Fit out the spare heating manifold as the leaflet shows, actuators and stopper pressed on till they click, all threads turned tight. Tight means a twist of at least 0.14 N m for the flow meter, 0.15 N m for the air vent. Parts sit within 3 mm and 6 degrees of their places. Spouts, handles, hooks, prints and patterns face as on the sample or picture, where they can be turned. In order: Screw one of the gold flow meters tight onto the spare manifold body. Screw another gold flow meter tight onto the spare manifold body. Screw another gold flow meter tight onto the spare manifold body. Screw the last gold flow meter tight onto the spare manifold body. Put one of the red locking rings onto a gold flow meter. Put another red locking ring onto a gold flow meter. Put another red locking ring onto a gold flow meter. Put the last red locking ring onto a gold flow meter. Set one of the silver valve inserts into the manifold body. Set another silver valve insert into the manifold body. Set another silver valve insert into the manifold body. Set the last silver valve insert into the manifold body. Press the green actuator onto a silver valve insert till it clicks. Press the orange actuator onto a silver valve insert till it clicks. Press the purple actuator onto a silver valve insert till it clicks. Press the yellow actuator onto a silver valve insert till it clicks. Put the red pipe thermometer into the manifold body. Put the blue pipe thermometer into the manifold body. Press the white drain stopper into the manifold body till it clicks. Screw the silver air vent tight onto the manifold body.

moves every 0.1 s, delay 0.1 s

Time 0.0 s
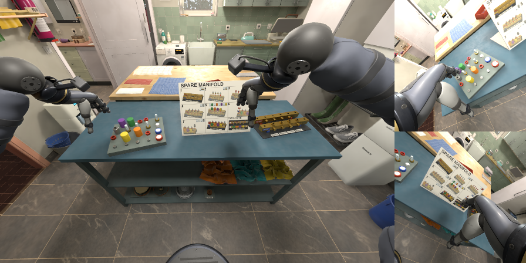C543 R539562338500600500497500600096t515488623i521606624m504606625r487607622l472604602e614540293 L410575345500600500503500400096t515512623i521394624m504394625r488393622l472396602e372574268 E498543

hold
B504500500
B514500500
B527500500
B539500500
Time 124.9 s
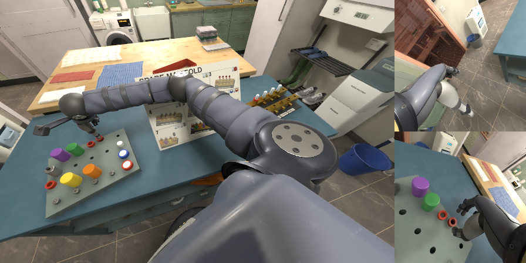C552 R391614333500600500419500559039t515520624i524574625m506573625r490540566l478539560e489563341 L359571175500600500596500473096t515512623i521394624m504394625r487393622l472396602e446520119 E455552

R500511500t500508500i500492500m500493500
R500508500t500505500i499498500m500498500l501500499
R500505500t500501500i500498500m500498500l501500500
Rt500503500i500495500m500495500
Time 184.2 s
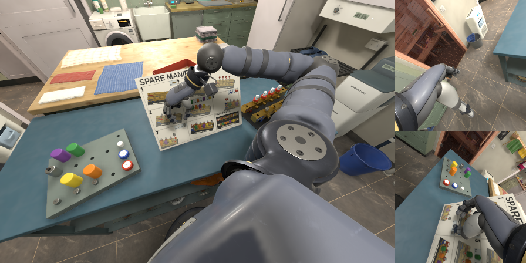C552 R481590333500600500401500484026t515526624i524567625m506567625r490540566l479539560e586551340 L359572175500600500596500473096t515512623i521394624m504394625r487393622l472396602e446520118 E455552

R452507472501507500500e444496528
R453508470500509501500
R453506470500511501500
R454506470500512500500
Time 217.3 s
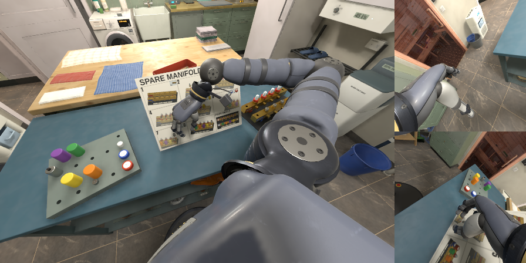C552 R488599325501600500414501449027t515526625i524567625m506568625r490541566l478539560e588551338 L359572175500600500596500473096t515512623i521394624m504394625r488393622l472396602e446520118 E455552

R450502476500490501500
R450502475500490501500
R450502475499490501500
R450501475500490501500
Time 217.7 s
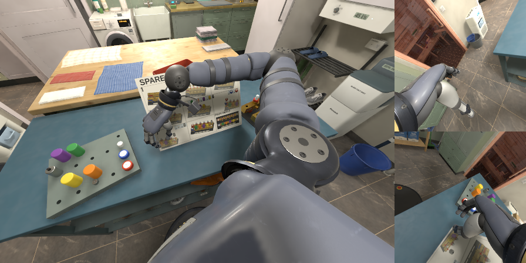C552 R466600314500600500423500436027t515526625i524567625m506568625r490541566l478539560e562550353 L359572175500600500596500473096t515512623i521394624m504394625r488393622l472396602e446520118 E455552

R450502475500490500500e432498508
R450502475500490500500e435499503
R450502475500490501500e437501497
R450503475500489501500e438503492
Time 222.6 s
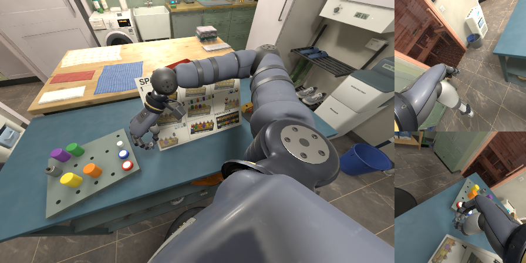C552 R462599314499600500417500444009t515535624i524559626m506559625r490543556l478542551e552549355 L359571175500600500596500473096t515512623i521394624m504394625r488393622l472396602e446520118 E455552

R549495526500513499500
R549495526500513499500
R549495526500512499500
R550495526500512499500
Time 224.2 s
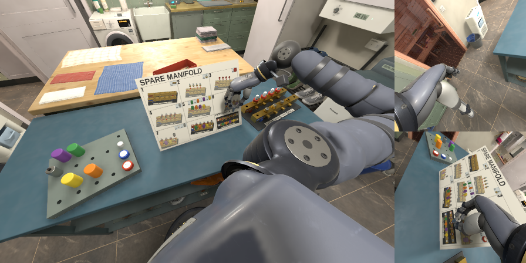C552 R539592354499600500401500515009t515535624i524559626m506559625r490543556l478542551e616557296 L359572175500600500596500473096t515512623i521394624m504394625r488393622l472396602e446520118 E455552

R550503525500518499500
R551504525500517500500
R550505524501516500500
R550506523501516499500
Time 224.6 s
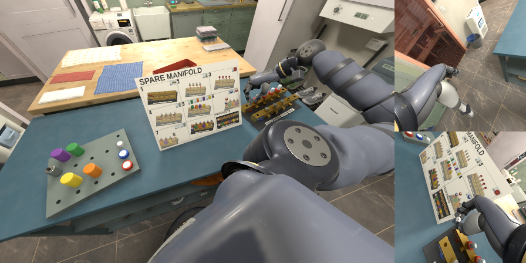C552 R563593366499600499410500544009t515535624i524559626m506559625r490543556l478542551e618557288 L359571175500600500596500473096t515512623i521394624m504394625r488393622l472396602e446520118 E455552

R550506524500516499500e500502498
R550506524500516499500
R550506524500516499500
R550506524500516500500
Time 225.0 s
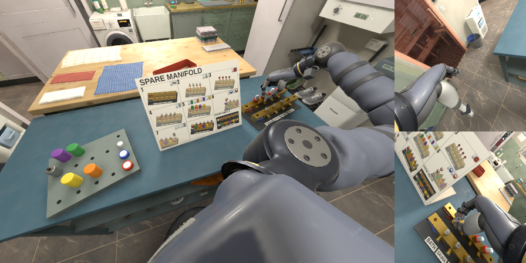C552 R585596376500600500424500565009t515535624i524559626m506559625r490543556l478542551e618558286 L359572175500600500596500473096t515512623i521394624m504394625r488393622l472396602e446520118 E455552

R550507524501516500500
R549507523501516499500
R547508522500515499500
R544508522500514499500
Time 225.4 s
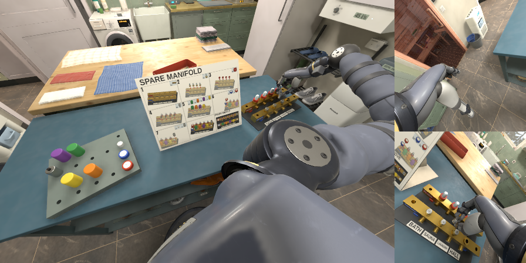C552 R607599386499600500441500581009t515535624i524559626m506559625r490543556l478542551e617557290 L359572175500600500596500473096t515512623i521394624m504394625r487393622l472396602e446520118 E455552

R539508520501513499500
R532508516501511499500
R524509512500508499500
R517510509500505500500
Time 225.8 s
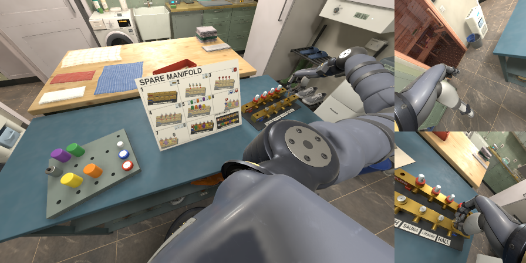C552 R623603394500600500457500590009t515535624i524559626m506559625r490543556l478542551e615557297 L359572175500600500596500473096t515512623i521394624m504394625r488393622l472396602e446520118 E455552

R508511505t501510497m500494497
R502509502501501499500
R500506500
hold
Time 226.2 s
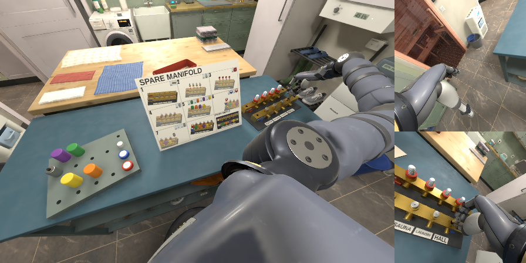C552 R626607396500600500460500592009t515535624i524559626m507559625r490543556l478542551e614558300 L359572175500600500596500473096t515512623i521394624m504394625r487393622l472396602e446520118 E455552

hold
R499500500
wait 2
R501501499t501512496i499493497m499494497
R501502499t501514495i498492497m499493497
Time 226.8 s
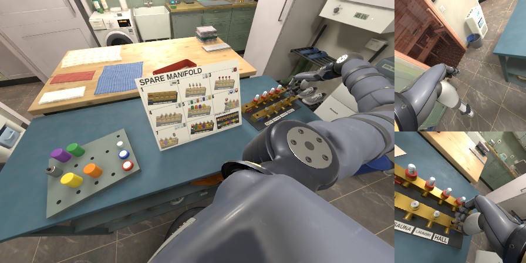C552 R626608396500600500460500592009t515535624i524559626m507559625r490543556l478542551e614559300 L359572175500600500596500473096t515512623i521394624m504394625r488393622l472396602e446520118 E455552

R500504499t501515495
R500505500
R500505500
R500505500
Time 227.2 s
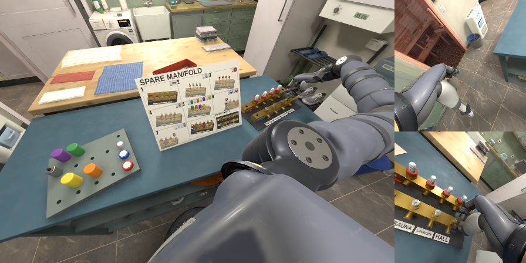C552 R626609396500600500460500592009t515535624i524559625m506558625r490543556l478542551e614559300 L359572175500600500596500473096t515512623i521394624m504394625r488393622l472396602e446520118 E455552

R500505500
hold
hold
R501506500t502522492i498488496m500490495
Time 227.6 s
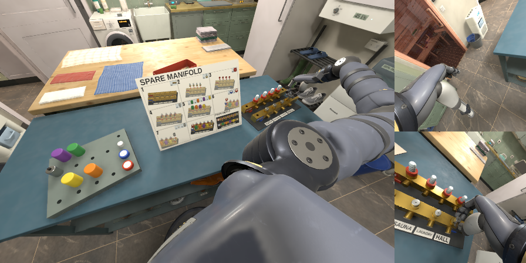C552 R626610396500600501460499592009t515535624i524559625m506558625r490543556l478542551e615560300 L359572175500600500596500473096t515512623i521394624m504394625r487393622l472396602e446520119 E455552

R501508500t502519493i498490497m500491496
R501505500t501507498i499497499m500497499
R501501500t500499500i500501500m500501500
R501500500t500498500i500503500m500502500
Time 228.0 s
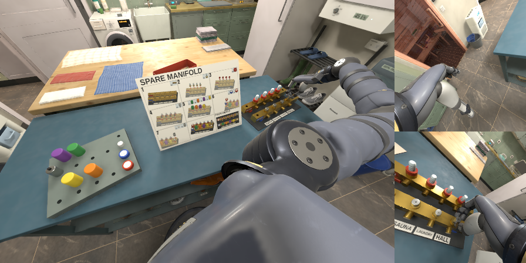C552 R626610396500600501460499592009t514535624i524559625m506559625r490543556l478542551e615560300 L359572175500600500596500473096t515512623i521394624m504394625r488393622l472396602e446520119 E455552

R501498500t500497500i500503500m500503500
R501493499t500497500i500503500m500503500
R501489497
R500491497r500500501l500500501
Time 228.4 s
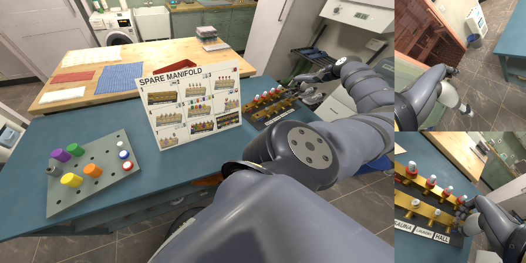C552 R626609395500600500460500592016t514532624i524563625m506562625r490543556l478542551e614559299 L359572175500600500596500473096t515512623i521394624m504394625r488393622l472396602e446520118 E455552

R500497499r500498504l501498503
Rr500499503l501498506
Rt501505500i500495500m500497500r500498509l501497507
Rm500496500
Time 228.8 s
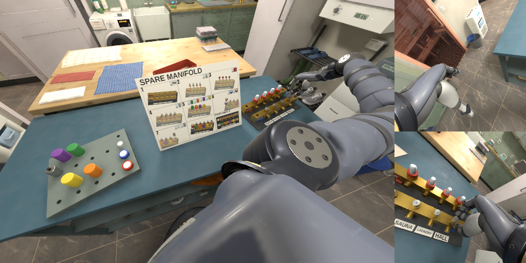C552 R627607395500600500460500592018t514531624i524563625m506563625r490541558l478541553e615559299 L359572175500600500596500473096t515512623i521394624m504394625r487393622l472396602e446520119 E455552

Rt500505500i500494500
Rt500505500i500494500m500496500
Rt500504500i500494500m500496501
Rt500504500i500494500m500496501
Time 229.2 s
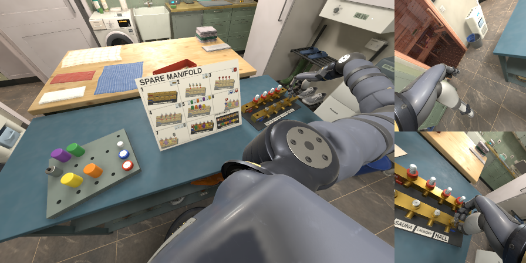C552 R627607395500600500460500592006t515536624i524557626m506559625r490540566l478539559e615559299 L359572175500600500596500473096t515512623i521394624m504394625r487393622l472396602e446520119 E455552

Rt500505500m500495500
R500504500t500502500i499498499m500499499
R500508499t501508497i498495498m500495498r500500499l501501500
R501510499t502517493i497491496m500492496r500500497l501501498
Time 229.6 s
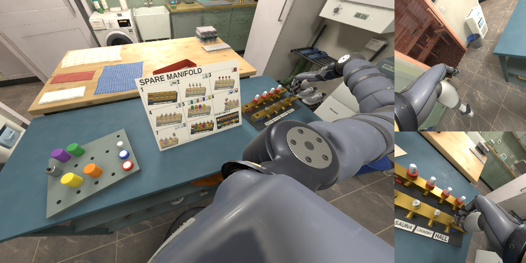C552 R627607395500600500460500592000t515541625i524551626m506554626r490540566l478539559e615559299 L359572175500600500596500473096t515512623i521394624m504394625r488393622l472396602e446520118 E455552

R502513498499500500500t502518492i498490496m499491496
R503515499t501511496i499495498m499496498r500500497l501500497
R503515500t501505498i500499500m500499500r500500497l500500498
Rr500501498
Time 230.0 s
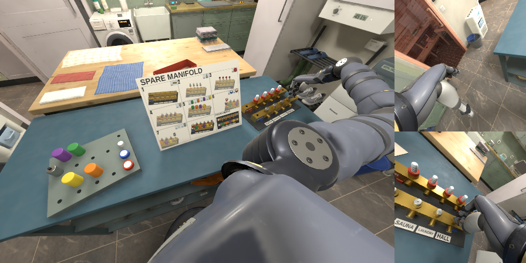C552 R627610395500600501460499592000t515544623i523546624m505550623r490540563l479539557e615560300 L359572175500600500596500473096t515512623i521394624m504394625r488393622l472396602e446520119 E455552

hold
Rt502508498
Rt502509497m500498499
R501509501t503510497i499499499m500497499
R501513503t503511496l500501499
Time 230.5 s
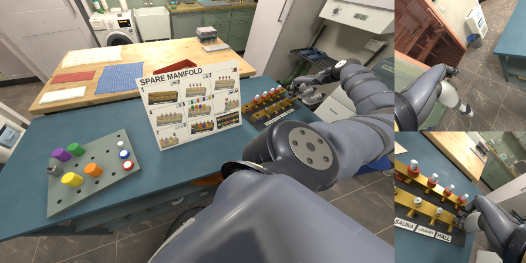C552 R627611395500600501460499592000t513542624i523546624m506550624r490541561l479540556e615561300 L359572175500600500596500473096t515512623i521394624m504394625r488393622l472396602e446520119 E455552

R501517504t503512496i499498499m500497499r500501499
R502518502t504513495i499498499
R503517499i500498500m500498499
R503511499r500500499
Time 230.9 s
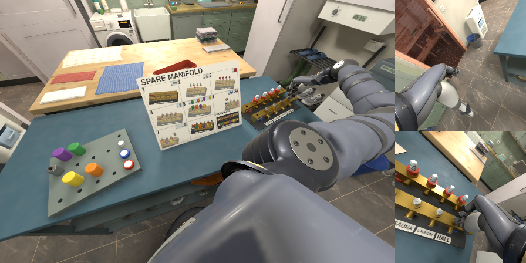C552 R627611397500600502460498592000t512542624i522545623m506548623r490542560l478541555e615561302 L359573175500600500596500473096t515512623i521394624m504394625r487393622l472396602e447520120 E455552

R503504499
R502499499t503506497i501504501m500503500r500500501l501499501
R500493500t502493500i501514502m500511501r500498503l501499503
R499487500t502485501i502517502m501516502r500498504l501499504
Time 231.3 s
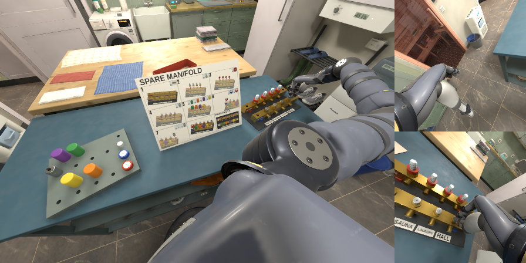C552 R627610395500600500460500592000t514543623i524548625m506552624r490541561l479540555e614560299 L359572175500600500596500473096t515512623i521394624m504394625r488393622l472396602e445520118 E455552

R497484499t501493502i500507501m500504502l500499504
R487483493500497500500t500491501i500510500m500507501r500500502l500500502
R474483488500494500500t500486500i499515499m499512500r500500502
R462484482500492500500t500482500i500519500m500518500
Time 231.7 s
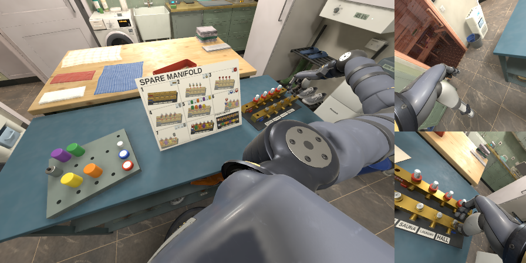C552 R623604393500600500457500590018t515530625i524563626m507564626r490540565l479539559e615558297 L359572175500600500596500473096t515512623i521394624m504394625r488393622l472396602e446520118 E455552

R455484478500491500500i500513500r500501501
R451485477500490500500
R450486477499490501500
R450487477499489501500
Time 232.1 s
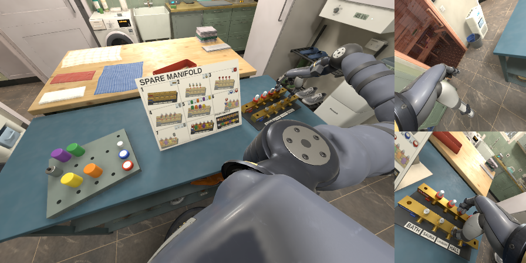C552 R606598385501600501447500585049t515515625i524579626m507579626r490540566l479539559e618556288 L359572175500600500596500473096t515512623i521394624m504394625r488393622l472396602e446520119 E455552

R450488477500489501500e501501490
R449488477500489501500
R449488477500489501500
R450489477499488500500
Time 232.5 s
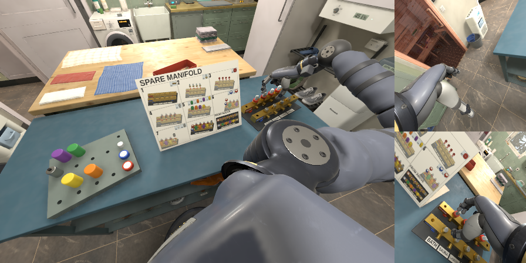C552 R581592374500600501432500574050t515514625i524579626m507579626r490540566l479539559e618556282 L359572175500600500596500473096t515512623i521394624m504394625r487393622l472396602e446520118 E455552

R450489477499488500500
R450489478499487501500
R449489478500486501500e498501514
R449489479500485501500
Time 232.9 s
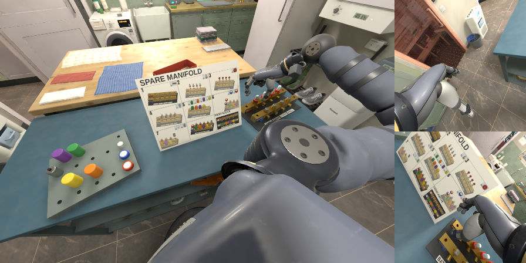C552 R562588365501600500421500562050t515514625i524579626m507580626r490540566l479539559e618553283 L359572175500600500596500473096t515512623i521394624m504394625r488393622l472396602e446520118 E455552

R450490481500483501500
R455492485499481500500
R458494488499481500500
R455494489500482501500
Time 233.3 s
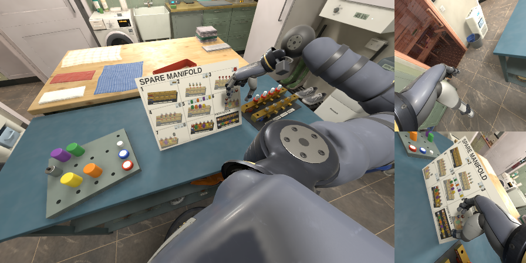C552 R541582357501600500408500540050t515514625i524579626m507580626r490540566l479539559e617552294 L359571175500600500596500473096t515512623i521394624m504394625r487393622l472396602e446520119 E455552

R450494488500483501500
R447494487500485500500
R446493486500487500500
R446493486500490501500
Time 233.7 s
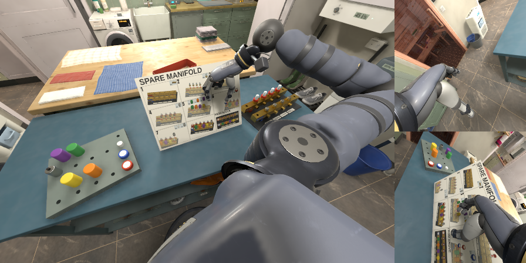C552 R517579351501600500401501513050t515514625i524579626m507580626r490540566l479539559e610550311 L359571175500600500596500473096t515512623i521394624m504394625r488393622l472396602e446520118 E455552

R446494485500493501500
R447495483500498500500
R447497482500502500500
R447498480500507501500e456499537
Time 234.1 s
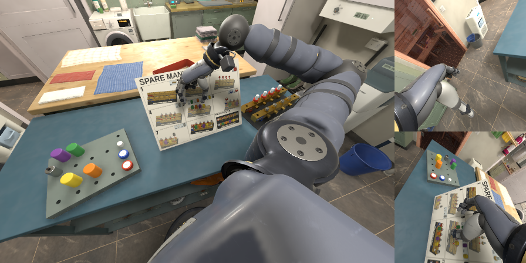C552 R494577344501600500400501506050t515514625i524579626m507580626r490540566l479539559e596549332 L359571175500600500596500473096t515512623i521394624m504394625r488393622l472396602e446520118 E455552

R448500478500512501500e452495534
R450502476500515500500
R450503475500517500500
R449506478500518501500
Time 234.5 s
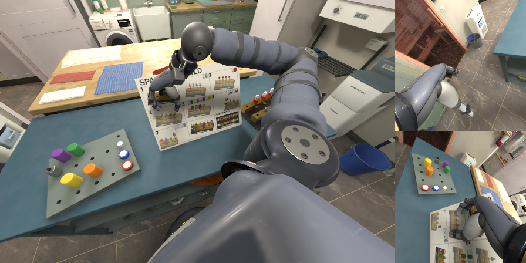C552 R474578335501600500402501520050t515514625i524579626m507580626r490540566l479539559e574548348 L359572175500600500596500473096t515512623i521394624m504394625r488393622l472396602e446520118 E455552

R448509481500518501500
R448511485500516501500
R447513488500514500500e432498506
R447514491500513500500e434499499
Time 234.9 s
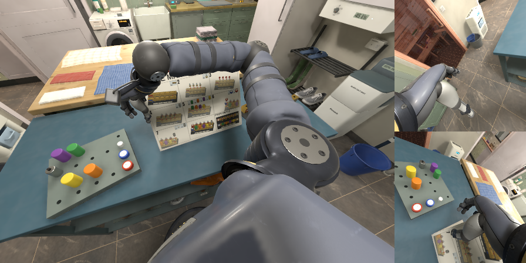C552 R452581327500600500410500544050t515514625i524579626m507580626r490540566l479539559e543547356 L359572175500600500596500473096t515512623i521394624m504394625r488393622l472396602e446520118 E455552

R446514492500512501500e438502494
R446515492500511501500e441503489
R447515492500510500500
R447515493500510500500
